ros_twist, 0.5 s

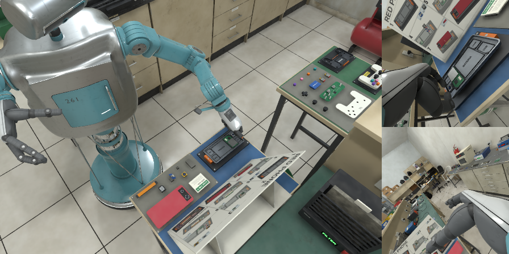R 449 -67 428, 47 85 -23, 84 -51 -19, 96, tips 15 -12 123, 21 106 124, 4 106 125. L 397 500 32, -9 24 -97, -96 -29 2, 6, tips 18 -32 107, 18 -62 108, 7 -44 71. Base. Camera 907 107 930, -54 22 -81, 40 91 -2

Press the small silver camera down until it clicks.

right_twist: {linear: {x: 0.000, y: 0.000, z: 0.000}, angular: {x: 0.00, y: 0.00, z: 0.00}}
right_gripper: {position: 0.096}
right_thumb: {thumb_x: 0.000, thumb_y: 0.000, thumb_z: 0.000}
right_index: {index_x: 0.000, index_y: 0.000, index_z: 0.000}
right_middle: {middle_x: 0.000, middle_y: 0.000, middle_z: 0.000}
left_twist: {linear: {x: 0.012, y: 0.000, z: -0.005}, angular: {x: 0.01, y: -0.07, z: 0.00}}
left_gripper: {position: 0.000}
left_thumb: {thumb_x: 0.000, thumb_y: -0.010, thumb_z: 0.000}
left_index: {index_x: 0.002, index_y: 0.015, index_z: 0.000}
left_middle: {middle_x: 0.000, middle_y: 0.000, middle_z: 0.000}
cmd_vel: {linear: {x: 0.000, y: 0.000}, angular: {z: 0.000}}
